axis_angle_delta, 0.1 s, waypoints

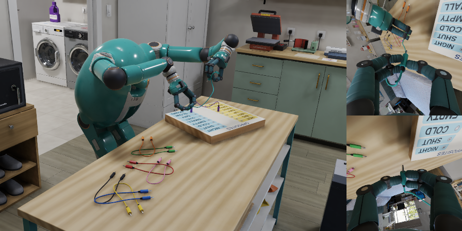R 533 -154 162, 59 0 -81, 28 94 21, 5, tips 0 -13 130, 12 10 131, -12 10 131. L 577 -40 293, -8 -73 -68, 32 62 -71, 3, tips 0 12 130, 12 -10 132, -12 -5 130. Base. Camera 1199 -1539 705, -45 82 -35, 87 49 6

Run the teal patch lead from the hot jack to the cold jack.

right position: 1.8 9.1 -6.0; rotation: -0.94 -0.11 -0.32 14.5; gripper: 0.0; thumb: 0.0 1.6 -1.1; index: 0.0 -1.4 -0.9; middle: 0.0 -1.3 -0.8
left position: 0.0 0.0 0.0; rotation: 0.63 -0.26 0.73 0.7; gripper: 0.0; thumb: 0.0 -0.5 -0.2; index: 0.0 0.8 -0.4; middle: 0.0 0.1 0.0
base: 0.0 0.0 0.0
